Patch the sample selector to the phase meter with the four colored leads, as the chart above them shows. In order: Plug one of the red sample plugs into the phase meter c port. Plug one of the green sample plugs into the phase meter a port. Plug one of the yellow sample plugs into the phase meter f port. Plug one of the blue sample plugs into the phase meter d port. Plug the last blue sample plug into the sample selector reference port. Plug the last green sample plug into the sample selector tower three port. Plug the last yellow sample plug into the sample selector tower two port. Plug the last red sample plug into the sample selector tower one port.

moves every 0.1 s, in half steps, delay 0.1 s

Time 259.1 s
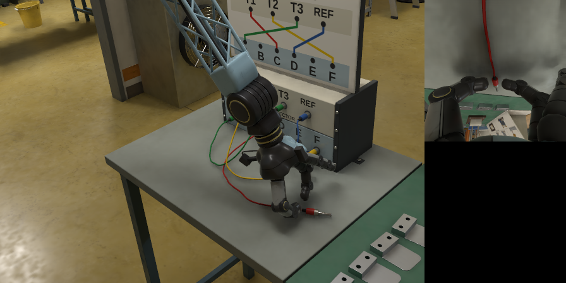C532 R532681462534593487553492585025t500475658i530625657m500523660r470625657e446522495

R504518498
R504516498
R502514500
R500510500
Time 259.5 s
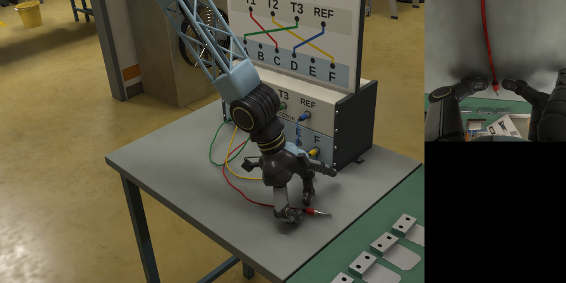C532 R533685461534593487553492585024t500475657i530625657m500523660r470625657e446526495

R500508502t500500501
R500508502
hold
Rt500500502
hold
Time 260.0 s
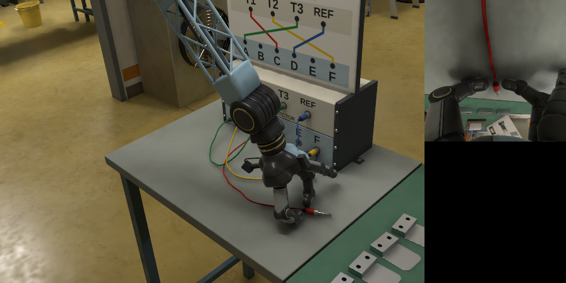C532 R533685461534593487553493585023t500476657i530625657m500523660r470625657e445527495

Rt500500502m500498500
Rt500504501m500495500
Rm500495500
Rm500495500
Rt500502501m500495500
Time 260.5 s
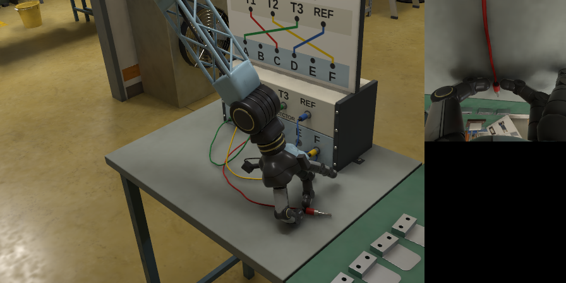C532 R533685461534593487553493585015t500479656i530625657m500518660r470625657e445527495

Rt500502502m500495500
Rt500502501m500495500
Rt500503501m500495500
Rt500503501m500495500
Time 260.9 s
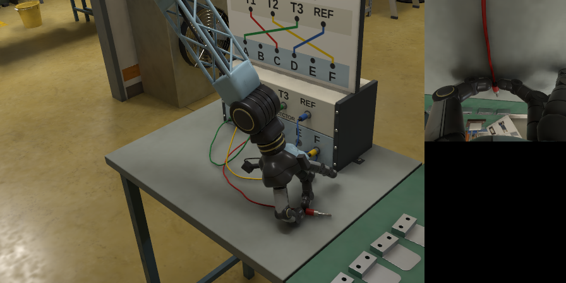C532 R533685461534593487553493585007t500482657i530625657m500512660r470625657e446527495

Rt500503501m500495500
Rt500503501
Rt500503501
Rt500502500i500498502m500494497r500498502
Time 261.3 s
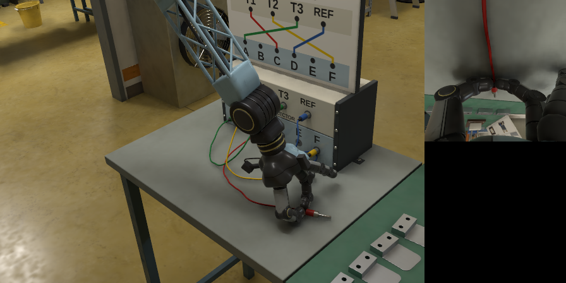C532 R533685461534593487553492585001t500484657i530625657m500509661r470625657e446527495

Ri500495504r500495505
R500506500i500494505r500493506
R496498498t500502499i500494505m500493496
R489486493t500503499i500493505m500492496
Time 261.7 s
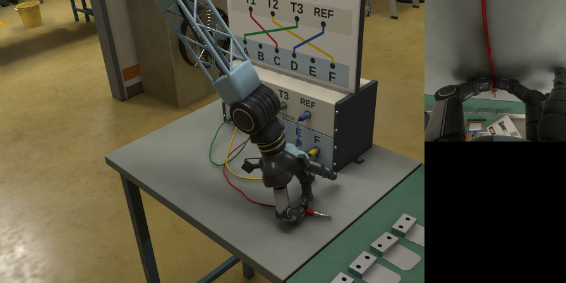C532 R532685461534593487553492585001t500484657i530619661m500508661r470619662e446526495

R479466484i500493505m500491495r500495503
R472450479t500504498i500492506m500491495r500493505e526416460
R468448479t500505498i500492505m500490495r500492506
R466452481i500492505m500490494r500492505e485458533
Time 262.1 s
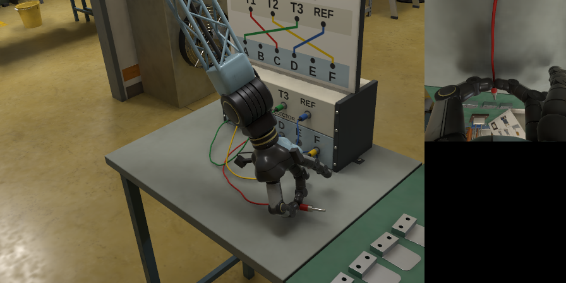C532 R527676457535593487553492585000t500484657i530611668m500507661r470612667e450511489

R465454485t500506497i500492505m500489493r500492505e473472554
R463444486t500507497i500492504m500488493r500494504e471464551
R450428477500502500500i500495503m500487492r500494503
R436414476t500508496r500496502
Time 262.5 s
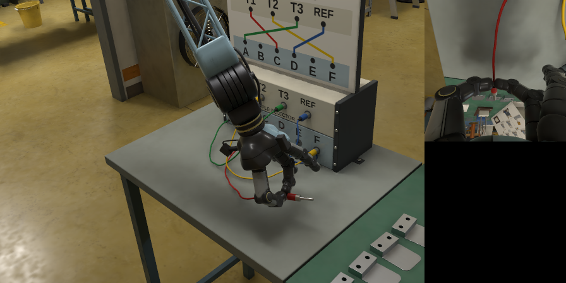C532 R519663454535593488553491584000t500485658i530601673m500507661r470604672e442503502

R425410487m500486491r500498501
R421414502t500509495m500485490r500499500
R418424518498498502500e440434559
R416434538498492504500t500510495i500498501m500484490r500497501e434442560
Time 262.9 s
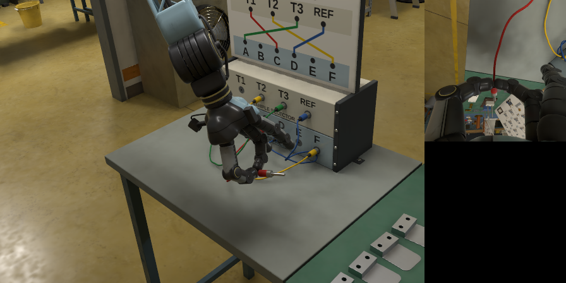C532 R502644453535593488552491585000t500485657i530601674m500507661r470601673e431488514

R419448565498480504500i500497501m500483489r500497502e425454565
R426462583498470504500t500511494i500496502m500482488r500497502e421466567
R439476595497462506500t500510495m500484490r500497502e426478559
R450484604497458506500t500507496i500499500m500487492r500499500e429484553
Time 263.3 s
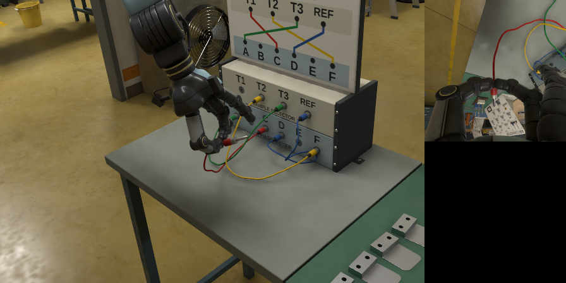C532 R487635470535593494534493594000t500486658i530597675m500507660r470598675e414481529

R459490609498458504500t500505498i500504498m500491495r500503498e433486546
R467496613498458504500t500503499i500509495m500494497r500509495e440488538
R477500614498456504500i500512494r500512494e449492531
R485502615498454504500t500504498i500510494m500493496r500511494e455498528
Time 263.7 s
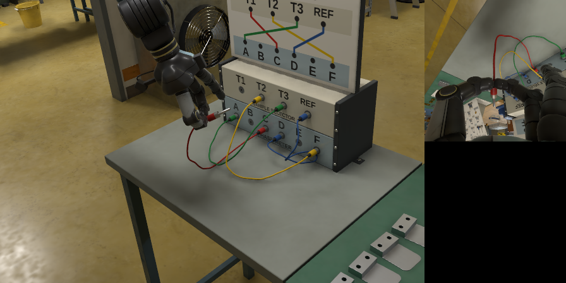C532 R479634494533594503502496600000t500485658i530605671m500506661r470604671e400478538

R493504616498454504500m500492495e464502523
R501508617498454504500e472504517
R509512615498454502500t500505497i500501500m500491494r500499500e483514512
R517518612498454502500t500506497i500499501m500490494r500498501e493520509
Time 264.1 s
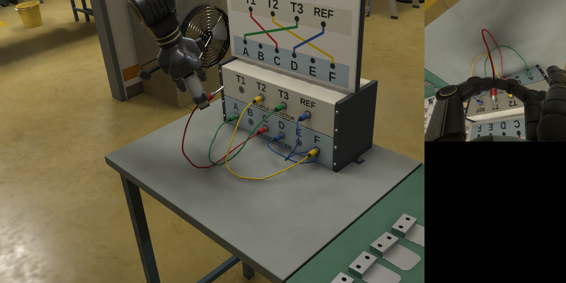C532 R479636520528595512468498595000t500485658i530611668m500506661r470610668e393480542

R528526609498452502500i500497502m500489493e503536508
R534532602498454502500t500507496m500488493r500498502e511550507
R538542582498458502500i500497502r500497502
R534546560500468500500t500508496i500497502m500487492r500496502
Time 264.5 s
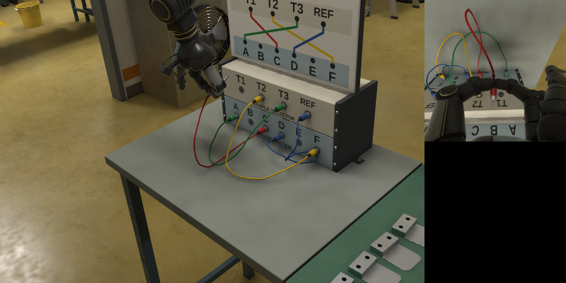C532 R486643541521596517438500578000t500485658i530608670m500506661r470608670e395490544

R527546537500482500500t500508495i500496502m500486491r500496502
R518538520t500509495m500485491r500496502
R509522507502498498500i500496502m500485490r500497502
R504508500i500496502m500484490r500496502
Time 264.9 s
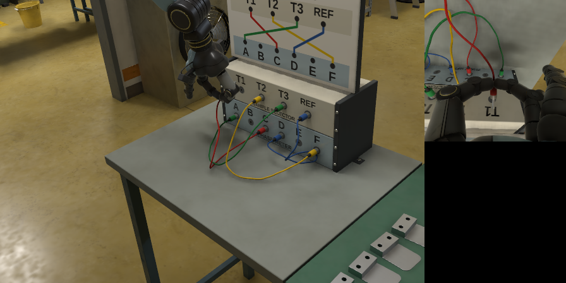C532 R490651547519596518431500573000t500486658i530603672m500506661r470603672e399499543

R500502498i500494503r500494503
Rt500507496i500493503m500489493r500493503
Rt500506497i500494503m500491494
hold
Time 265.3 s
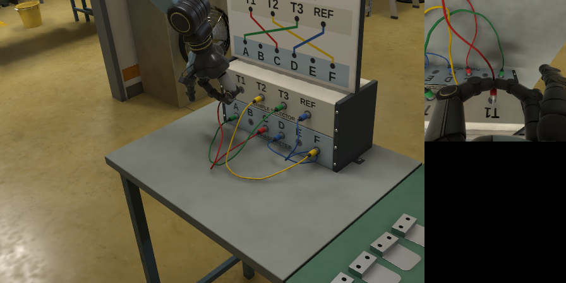C532 R490651547520596519431500573000t500485658i530596675m500506661r470596675e399499543

R500500500500500502500r500498501
R500500500495500506500
R500500498491500509500
R500498498489500513500
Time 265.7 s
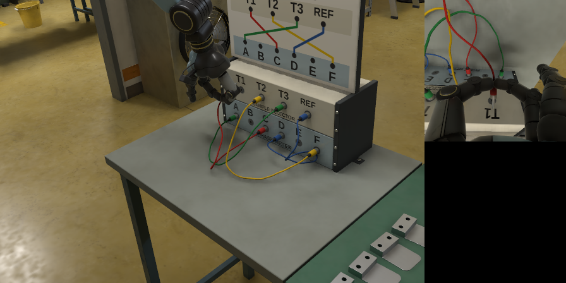C532 R490651547516597516431500573000t500485658i530595676m500506661r470595676e399500543

R500498498484500517500
R500498498482500518500
R500500498480500520500
R500498500482500518500t500507496m500489493
